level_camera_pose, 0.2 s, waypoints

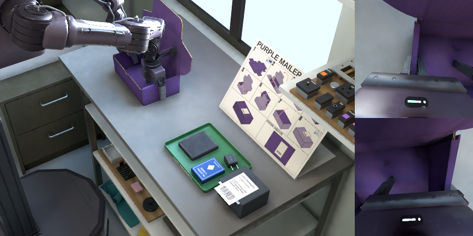R -75 1264 1474, 6 100 -1, 50 -4 -86, 110. L -168 1248 1640, 26 96 14, 51 -1 -86, 14. Base. Camera 1282, 1 69 72, 100 -1 0
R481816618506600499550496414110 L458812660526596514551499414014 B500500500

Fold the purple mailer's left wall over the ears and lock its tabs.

R481818618508600497550493414110 L458812660525596515550500414000
